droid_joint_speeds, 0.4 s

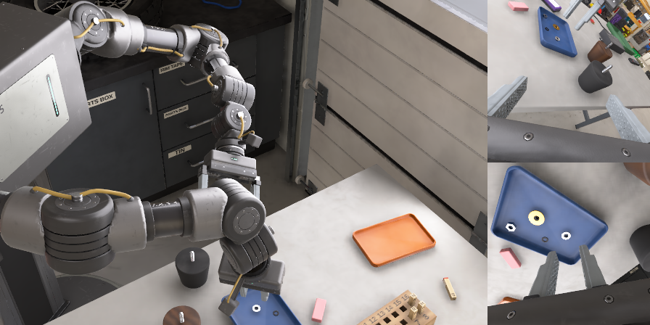R joints 97 1 -109 56 -67 27 48, 629 -23 74, -5 25 -97, -98 -20 0, 30. L joints 33 56 -48 121 -31 -2 -93, 486 155 70, 39 -84 -38, -74 -53 41, 110. Torso joints 681. Base. Camera 914 -672 1063, -32 66 -68, 90 43 0

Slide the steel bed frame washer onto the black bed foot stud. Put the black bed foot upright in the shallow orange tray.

[0.00, 0.00, 0.00, 0.00, 0.00, 0.00, 0.00, 0.73, 0.16, -0.29, -0.25, 0.06, 0.09, -0.14, -0.70, 0.00, -0.003, 0.000, 0.000, 0.000]
